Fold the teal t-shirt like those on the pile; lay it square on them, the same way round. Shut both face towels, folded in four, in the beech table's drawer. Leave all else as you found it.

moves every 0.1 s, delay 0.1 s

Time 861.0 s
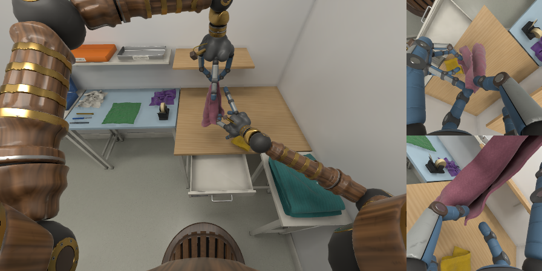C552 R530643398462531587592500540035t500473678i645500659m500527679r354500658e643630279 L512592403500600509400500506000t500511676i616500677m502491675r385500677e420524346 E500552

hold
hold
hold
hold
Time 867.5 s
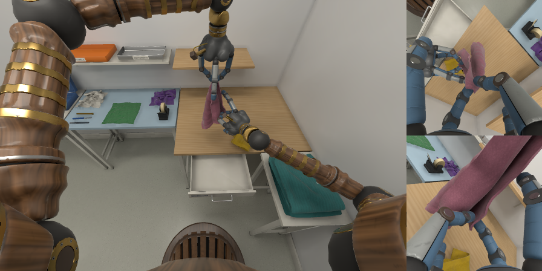C552 R530643401462531587592500540000t500489675i616500677m500509674r385500677e642631281 L512592402500600509400500506000t500511676i616500677m502491675r385500677e420524346 E500552

hold
hold
hold
hold
R498499499499497497500 L493500499500503499500
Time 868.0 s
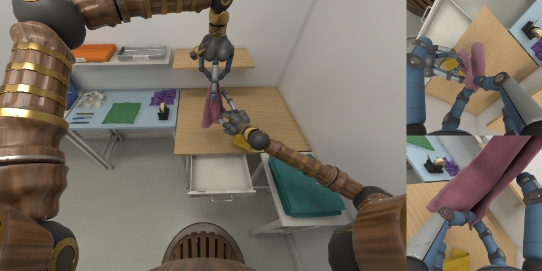C552 R530643401462531587592500540000t500489675i616500677m500509674r385500677e642631281 L512592402500600509400500506000t500511676i616500677m502491675r385500677e420524346 E500552

R498499499498495495500 L487502500501505499500
R497499498498495494500 L483504501502506499500
R497499498498494494500e512468519 L482505501502507499500
R498498498497494494500 L482505501501508499500
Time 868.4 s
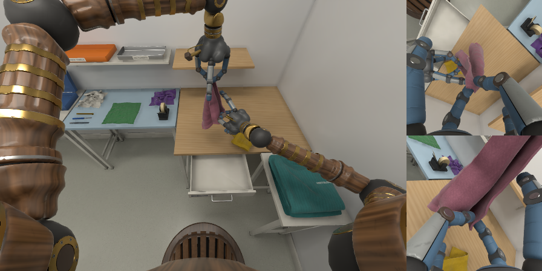C552 R529643401460535585589496545000t500489675i616500677m500509674r385500677e645623285 L508593403502599510401500513000t500511676i616500677m502491675r385500677e415525345 E500552

R498499499497494493500 L483505501501508498500
R498499499497493493500 L482506502502508498500
R498498499497493493500 L481507502502508499500
R497498499497493492500 L480508502502508499500
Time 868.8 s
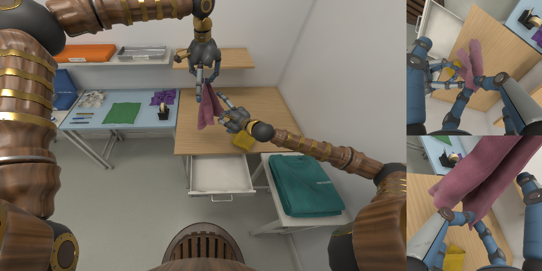C552 R529644401456542579584489553000t500489675i616500677m500509674r385500677e650608293 L501596404505599512403502525000t500511676i616500677m501491675r385500677e406527344 E500552

R497498499497493492500 L480509502502509499500
R496498500497492492500e500452525 L479511502502509498500e480516497
R496498500497492492500e497450525 L479513503502509498500e479517496
R496498500496492492500 L478514503502509499500e480517496
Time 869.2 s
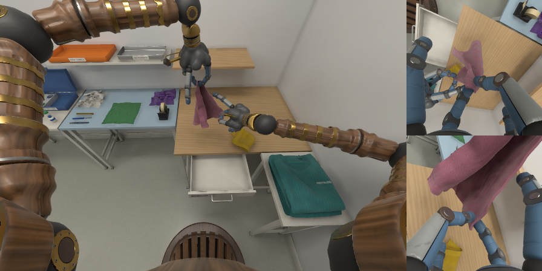C552 R527643400453551572576482563000t500489675i616500677m500509674r385500677e652590302 L493600406509599514407503538000t500511676i616500677m501491675r385500677e397531342 E500552

R496498500496492492500 L479514502502509499500
R496497500496492492500 L479514502503509498500
R496497500496492491500 L479515501503510498500
R495497500496492491500 L480516501503510499500
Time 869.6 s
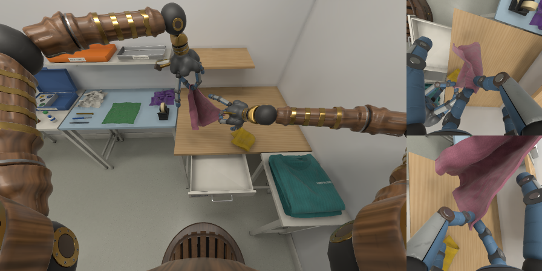C552 R526643401451560563565477572000t500489675i616500677m500508674r385500677e649569311 L484607408513598516414503551000t500511676i616500677m501491675r385500677e387538338 E500552

R494497500496491491500 L480518500502510499500
R495497501496491490500 L480518501502511498500
R495495501496491490500 L481518501503511498500
R494495500496491490500 L482517499503511498500
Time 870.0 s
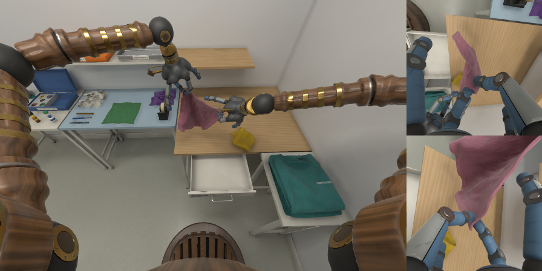C552 R524643401453570553552473581000t500489675i616500677m499508674r385500677e639545320 L476615409518597517423503564000t500511676i616500677m501491675r385500677e379545335 E500552

R494495500496491490500e457448517 L483517498502511499500
R493495500496491490500e456455515 L485516498503511499500
R494496500496491490500e454459513 L487516498503511498500
R494495500496491490500m501473479e458467511 L487514497502510498500
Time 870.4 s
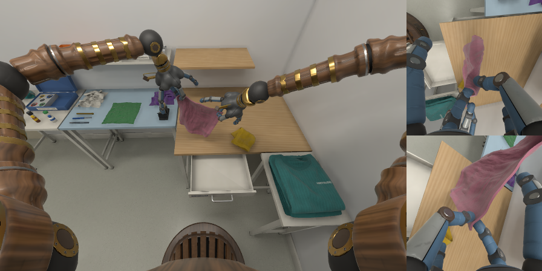C552 R523642401457578544538471588000t500489675i616500677m499508674r385500677e624523326 L470622409523596517434502575000t500511676i616500677m501491675r385500677e372552331 E500552

R493495500496491490500e470483510 L488513497502510498500
R492495500496492491500e486503510 L488510497503511499500
R492496499496492491500e498518511 L489508496503511499500
R494496499496491491500e501524512 L491506496502510499500
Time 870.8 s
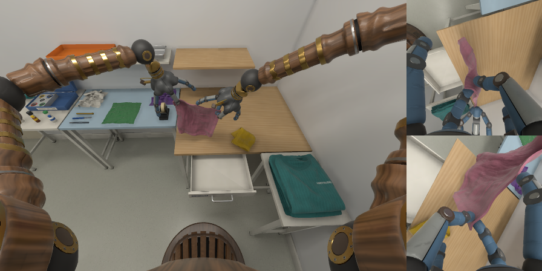C552 R519639402464587533520472594000t500489675i616500677m499508674r385500677e612514329 L464629408529594516449501586000t500511676i616500677m500491675r385500677e366559327 E500552

R494496499496491491500e501525512 L492505495502510498500
R493496499497492492500e498526513 L491504495502510498500
R491495499497492492500e496524513 L490503495502509499500
R491495500497493492500e492523514 L491503495502509499500
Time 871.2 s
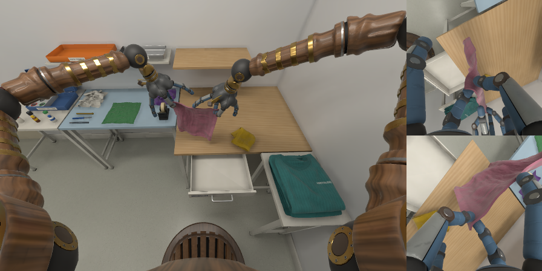C552 R516638402473593524504476597000t500489675i616500677m499508673r385500677e612522333 L460631407533593514464499593000t500511676i616500677m500491675r385500677e361564323 E500552

R492496500497493492500e490522514 L491503494502509499500
R493496500497493492500e485514513 L492502494502509499500
R493496500497493492500 L492501494502509499500
R493496500497494493500 L492501494502508498500
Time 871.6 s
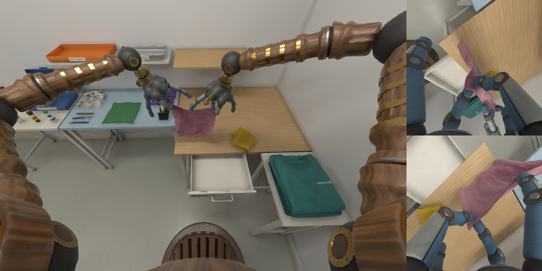C552 R513636402482597517490481598000t500488675i616500677m499508673r385500677e608529338 L456633405537592512477496597000t500511676i616500677m500491675r385500677e358567319 E500552

R493496499498494493500 L493501494502508498500
R493496499498494493500 L493501494502507499500
R493496500498494494500 L494500494501507499500
R494496500498494494500 L495500494501507499500
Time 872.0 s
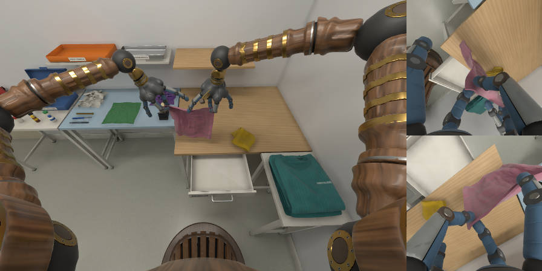C552 R510635402491599511479487597000t500488675i616500677m498508673r385500677e600529342 L452634402540591511489493599000t500511676i616500677m500491675r385500677e355570315 E500552

R495496499498495495500 L495500494501506500500
R497497499 L497499496501504500500
R500499499500499499500
hold
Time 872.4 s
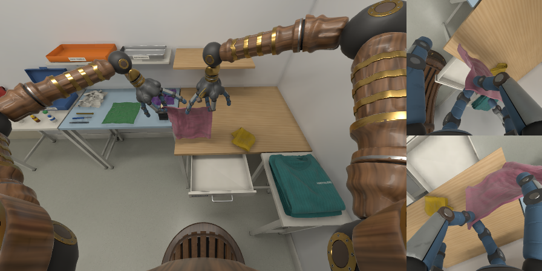C552 R508634402497600508471491595000t500488675i616500677m498508673r385500677e594529344 L450634400542590508497492600000t500511676i616500677m500491675r385500677e354572313 E500552

hold
hold
hold
L501499499
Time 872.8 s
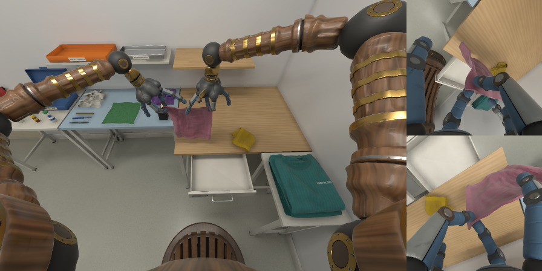C552 R508634402498600508471491595000t500488675i616500677m498508673r385500677e594529344 L450634401542590508498492600000t500511676i616500677m500491675r385500677e354572314 E500552

R502499498 L502499499
R503499498
hold
hold
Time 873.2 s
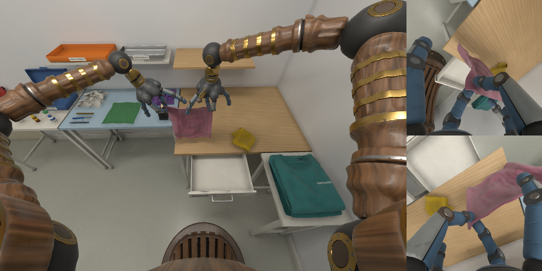C552 R508634402498600508471491595000t500488675i616500677m498508673r385500677e594529344 L450634401542590508498492600000t500511676i616500677m500491675r385500677e354572314 E500552

hold
hold
R501499499
hold
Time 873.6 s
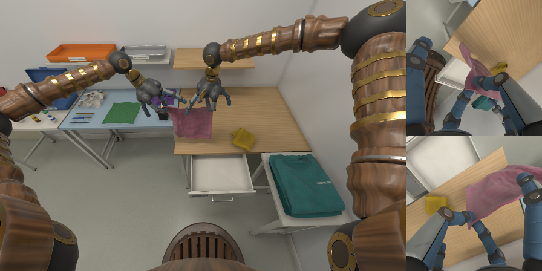C552 R508634402497600508471491595000t500488675i616500677m498508673r385500677e594529344 L450634401542590508498492600000t500511676i616500677m500491675r385500677e354572314 E500552

hold
hold
hold
hold
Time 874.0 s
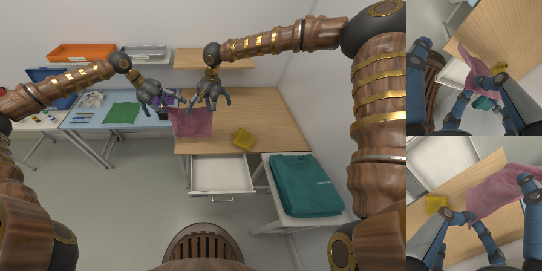C552 R508634402497600508471491595000t500488675i616500677m498508673r385500677e594529344 L450634401542590508498492600000t500511676i616500677m500491675r385500677e354572314 E500552

hold
hold
hold
hold
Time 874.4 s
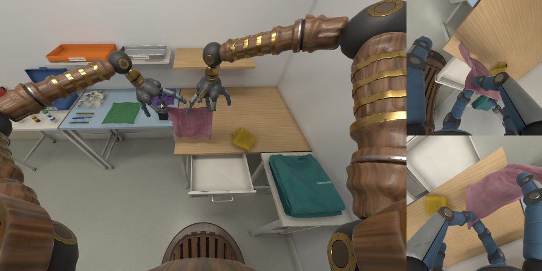C552 R508634402497600508471491595000t500488675i616500677m498508673r385500677e594529344 L450634401542590508498492600000t500511676i616500677m500491675r385500677e354572314 E500552

hold
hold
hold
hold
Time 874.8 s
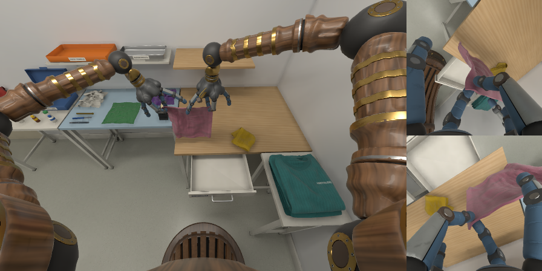C552 R508634402497600508471491595000t500488675i616500677m498508673r385500677e594529344 L450634401542590508498492600000t500511676i616500677m500491675r385500677e354572314 E500552

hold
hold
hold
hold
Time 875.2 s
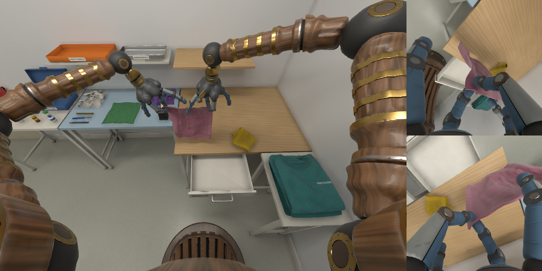C552 R508634402497600508471491595000t500488675i616500677m498508673r385500677e594529344 L450634401542590508498492600000t500511676i616500677m500491675r385500677e354572314 E500552

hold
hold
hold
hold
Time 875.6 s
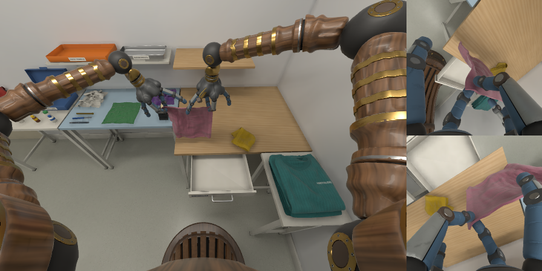C552 R508634402497600508471491595000t500488675i616500677m498508673r385500677e594529344 L450634401542590508498492600000t500511676i616500677m500491675r385500677e354572314 E500552

R500500493499500500500 L500501493
R500501487e497500501 L499502487499500499500
R500502485498501499500 L499503485498500499500
R500502485498501499500 L499504484498500499500
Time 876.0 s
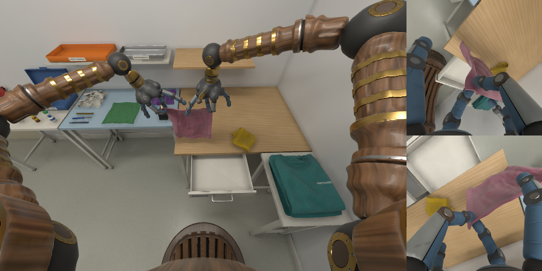C552 R508635400498600507471492595000t500488675i616500677m498508673r385500677e594528343 L450635398543590508497493600000t500511676i616500677m500491675r385500677e353573312 E500552

R500503485498500500500 L499505485497500499500
R500504485497500500500 L500506485497500499500
R500505485497500499500 L500507484498500499500
R500507484498500499500e496502502 L500508484498500499500
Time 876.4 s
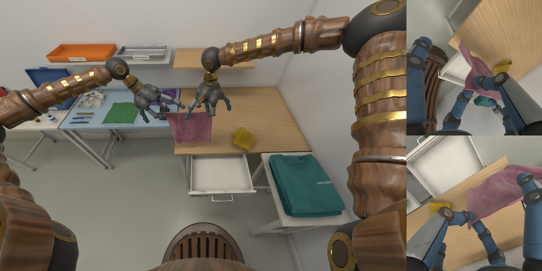C552 R507636394499600504472496596000t500488675i616500677m498508673r385500677e595528344 L449637392544590505497496600000t500511676i616500677m500491675r385500677e351575309 E500552

R501507484498500499500 L500508484497500499500
R501507484498500499500 L500508484
R502510483498500500500 L501510484
R502513483 L502512483
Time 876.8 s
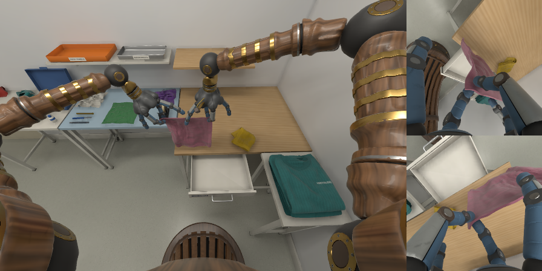C552 R507640387500600501472499596000t500488675i616500677m498508673r385500677e594528344 L449641385545589502497499600000t500511676i616500677m500491675r385500677e348577305 E500552

R502515484 L502514483
R502516485e498506503 L501515485
R501517489 L501517489
R501518494 L501519494
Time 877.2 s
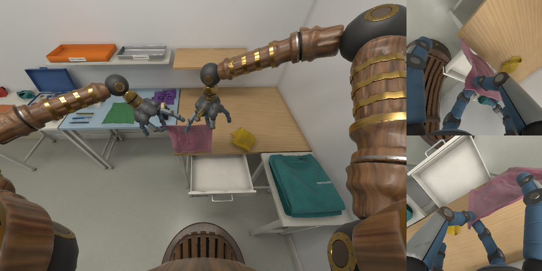C552 R507647380500600500472500596000t500488675i616500677m498508673r385500677e595531344 L449648379545589502497499600000t500511676i616500677m500491675r385500677e346581301 E500552

R502522498 L501522499
R501522501e495516506 L501522502
R501517505 L501516504
R501510507 L500510507500500500500
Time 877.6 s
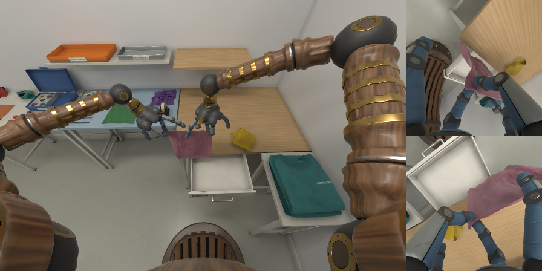C552 R507656380500600500472501596000t500488675i616500677m498508673r385500677e594536347 L449658378545589502497500600000t500511676i616500677m500491675r385500677e347586300 E500552

R501505512 L500505513e509508511
R501503519 L501502519
R501502524 L500501524
R500502526e490511505 L500502526
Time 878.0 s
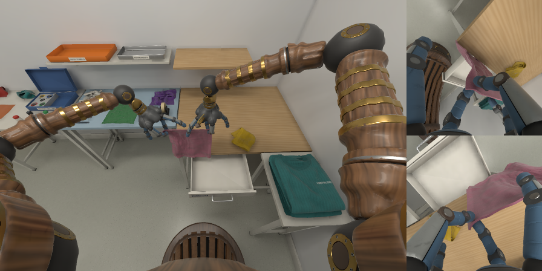C552 R507659386500600500472500596000t500488675i616500677m498508673r385500677e592540348 L449661384546589501497500600000t500511676i616500677m500491675r385500677e350588304 E500552

R500503525e489510505 L500503525
R500503523 L500503523
R501505521 L500504521
R501507520 L501506520
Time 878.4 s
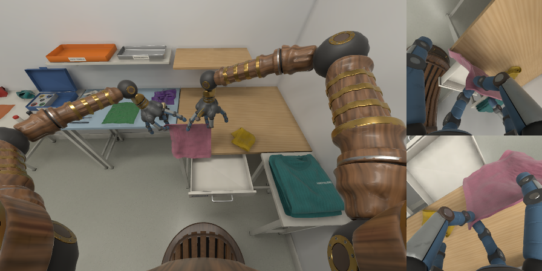C552 R507661397500600499472501596000t500488675i616500677m498508673r385500677e589545349 L448663395545589501497500600000t500511676i616500677m500491675r385500677e355589310 E500552

R501508520 L501508520
R500510519e486515505 L500510519
R500511517 L500511517
R501511515 L500511515
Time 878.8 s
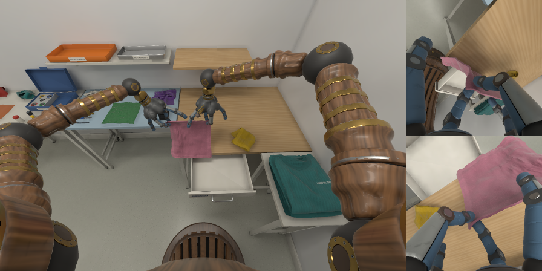C552 R506665406500600499472501596000t500488675i616500677m498508673r385500677e584551351 L448667405546589501497500600000t500511676i616500677m500491675r385500677e360591316 E500552

R501511513 L501511513
R501512512 L501512512
R501514510 L501513511
R501514510 L500514510
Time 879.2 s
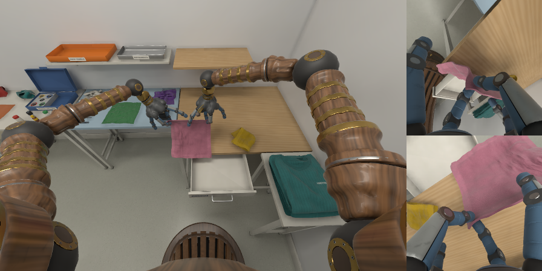C552 R507671413500600499472501596000t500488675i616500677m498508673r385500677e581557353 L448672411546589501497500600000t500511676i616500677m500491675r385500677e365593320 E500552

R500515509e486516503 L500515508
R500515507 L500515507
R501515504 L501515505
R502515502501500500500 L501514502
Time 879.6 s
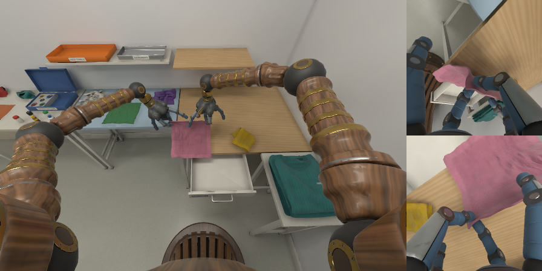C552 R506678417500600499472501596000t500488675i616500677m498508673r385500677e577563353 L448680416546589501497500600000t500511676i616500677m500491675r385500677e369597322 E500552

R501513500502500500500 L501513500502500501500
R501513498503500501500 L501512497503500501500
R501512496504500501500 L501512495504500500500
R502511494504500501500e501505500 L500511495504499500500
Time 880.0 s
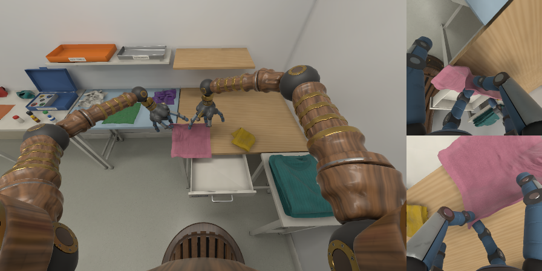C552 R506685418500600501472499596000t500488675i616500677m498508673r385500677e576568353 L448686416545589503498498600000t500511676i616500677m500491675r385500677e371600322 E500552

R501506495e499503500 L500506496
Re498504500 L501501498501500500500
hold
hold
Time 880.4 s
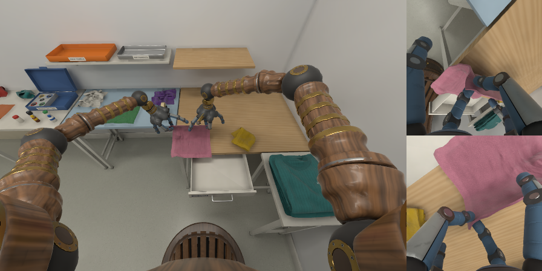C552 R506687417499600505472495596000t500488675i616500677m498508673r385500677e578567353 L448689415545589506497494600000t500511676i616500677m500491675r385500677e369602320 E500552

hold
hold
R501499493502500501500 L501499493502500500500
R502500487504500502500 L501499488503500500500
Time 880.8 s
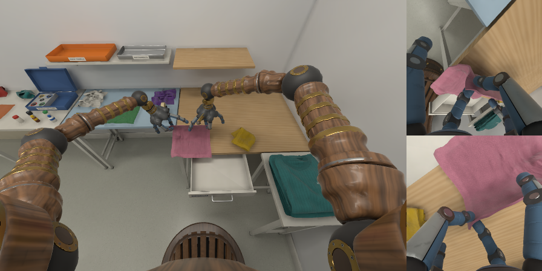C552 R506687417499600505472495596000t500488675i616500677m498508673r385500677e578567353 L448689415545589507497494600000t500511676i616500677m500491675r385500677e369602320 E500552

R502500484504500502500 L502499484504500500500
R502501483504500502500e508492499 L503499483505500500500
R502502483505500501500e505492499 L502500483505501500500
R502502482505500501500e508494498 L501501483505501500500
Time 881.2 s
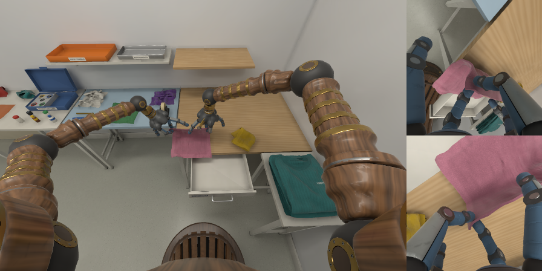C552 R507688411496599512472488595000t500488675i616500677m498508673r385500677e583563353 L448690409545588513497487599000t500511676i616500677m500491675r385500677e363603314 E500552

R502504481505500502500e508495498 L502503482505500500500
R503504481506500502500e508495498 L502503481506500500500
R503505479506500502500e513506497 L502505480506500500500e491511482
R503507479505500502500e518515496 L502505480506500500500e492512482
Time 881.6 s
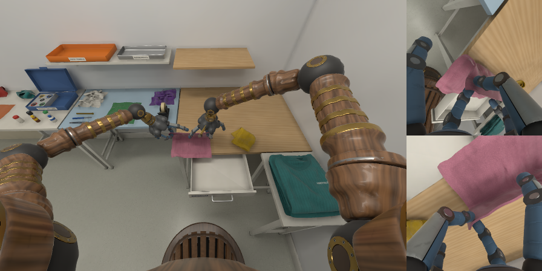C552 R507690403494598521473479594000t500488675i616500677m498508673r385500677e587559352 L449692402545587520497479598000t500511676i616500677m500491675r385500677e358605306 E500552

R503509479505500502500e515516497 L503508480505500500500
R503508480506500502500 L502508481506500500500
R502510479506499502500 L502509481506500500500
R502511479506499501500 L502508481506500500500
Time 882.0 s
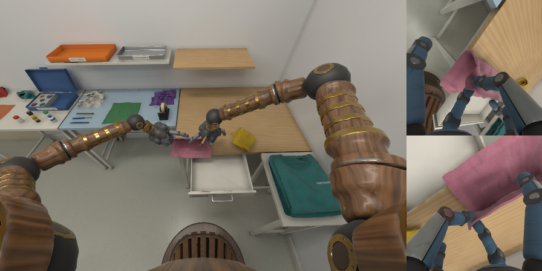C552 R508694395491595529473470592000t500488675i616500677m498508673r385500677e594564350 L449695394545585528497470595000t500511676i616500677m500491675r385500677e354609297 E500552

R503510481505500501500e508515497 L502509481505500500500
R503511482505500502500e507515497 L502510482505500500500
R503512483505500502500 L502510484505500500500
R502511483505500502500 L502511484505500501500
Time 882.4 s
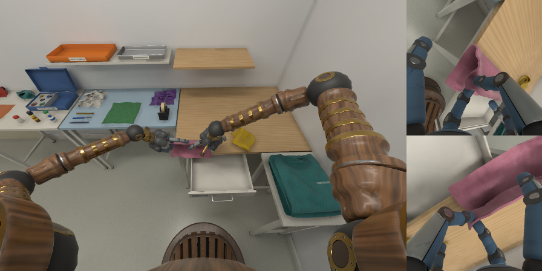C552 R508699387489592536473462589000t500489675i616500677m498508673r385500677e598569349 L450699387545582535497462593000t500511676i616500677m500491675r385500677e351615288 E500552

R502511484504500501500 L502511486505500501500
R502511486504500501500 L502511487504500500500
R501512488503500501500e502516497 L501510488503500500500
R501512489503500501500e502515497 L501510489502500500500
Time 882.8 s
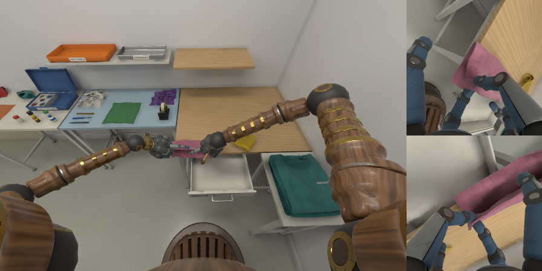C552 R509704381487590542474456586000t500489675i616500677m498508674r385500677e601578347 L450704381544580540497456590000t500511676i616500677m500491675r385500677e351621279 E500552

R502511490503500501500e502514497 L501510491502500500500
R502510491502500501500e502513497 L501510492502500500500
R501505495e500509498 L501505495
hold
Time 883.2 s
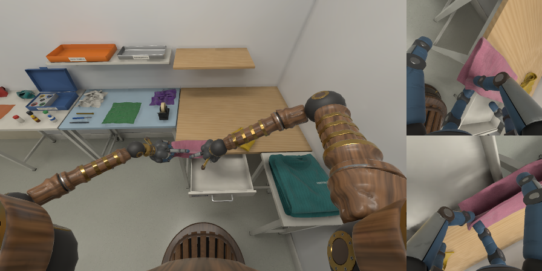C552 R509709378486588545475453585000t500489675i616500677m498508674r385500677e602584345 L450709378544579543497454589000t500511676i616500677m500491675r385500677e351625274 E500552

hold
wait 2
L501499498
R501499498 Lt500481487m500527480
L501499498t500483488m500525482
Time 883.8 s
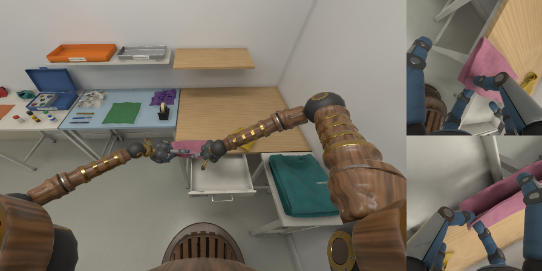C552 R509709378486588545475453585000t500489675i616500677m498508674r385500677e603585345 L450709378544579543497454589000t500511676i616500677m500491675r385500677e352625273 E500552

R501499498t500517489m502477483 Lt500487491i499500500m500519487
R501499498t500515490m502479485 L501499498t500490494m500514491
Rt500514492i502500499m502481487r498500500 Lt500491495i502500499m500513492r498500499
R501500498t500507496i513500493m502491494r487500494 L501499498t500496498i514500493m500505497r487500493
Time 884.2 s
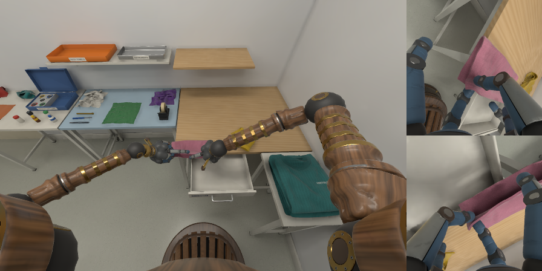C552 R509709377486588545475453585000t500488675i616500677m498508674r385500677e603585345 L451709378544579542497454589001t500511676i615500677m500491675r385500677e352625273 E500552

Rt500496501i517500491m502506502r482500490 Lt500505501i524500486m500494502r478500488
R501499498t500492503i522500486m502512505r478500487 L500499498t500508502i523500486m500489504r477500486
Rt500491503i519500487m502513505r482500487 Lt500509502i516500489m501488504r481500487
Ri514500489r487500490 Lt500505502i511500491r488500490
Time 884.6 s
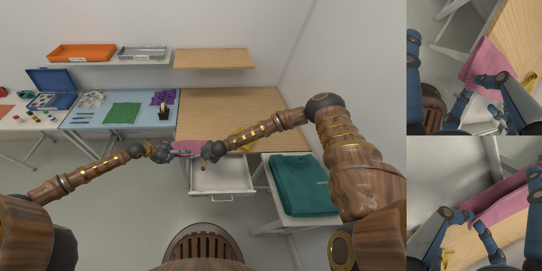C552 R509709377486588545475453585007t500485676i632500669m500512675r368500668e603585345 L450709377544579542497454589009t500515677i635500666m500487676r366500667e351625273 E500552

Rt500496501m500506502r492500493 Lt500504501m500495501r493500494
R501499498m500502500 L501499498t500502500
Ri504500496m500501500 Li503500497
Ri505500496
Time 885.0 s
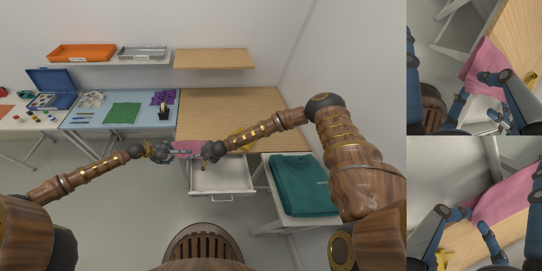C552 R509709377486588545475453585025t500478679i642500661m500522679r355500658e603585345 L450709377544579542497454589024t500522679i644500660m500478679r355500658e351625273 E500552

Rt500498500m500502500 Lt500502500i503500497m500498500
R501500499
Ri501500499
hold
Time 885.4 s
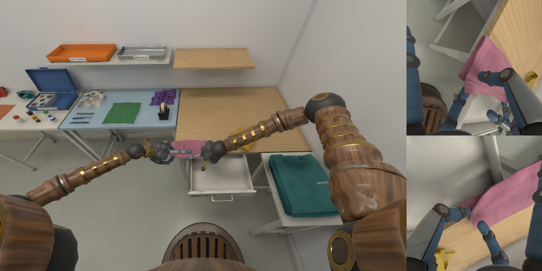C552 R509709377486588545475453585028t500476679i646500657m500524679r354500657e603585345 L450709377544579543497454589028t500524679i643500660m500476679r354500658e351625272 E500552

R501499498t500498500m500502500 L501499498t500502500m500498500
hold
hold
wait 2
R501494496m500501500 L501492495t500501500m500499500
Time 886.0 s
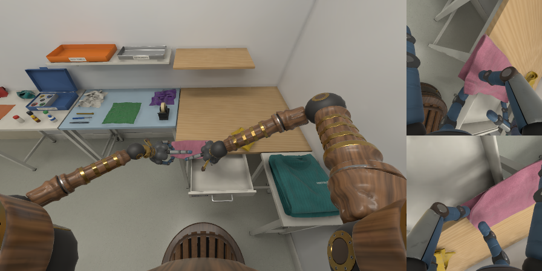C552 R509709376486588545475453585032t500474679i646500657m500526679r354500657e603585345 L450709377544579543497454589032t500526679i643500660m500474679r354500658e351625272 E500552

R501489492t500498500m500502500 L500486491t500502500m500498500
R502486490 L498484490501500501500
R503485490t500498500m500502500e501490501 L497486491501501500500t500502500m500498500
R504485490501501500500 L496491494503505499500
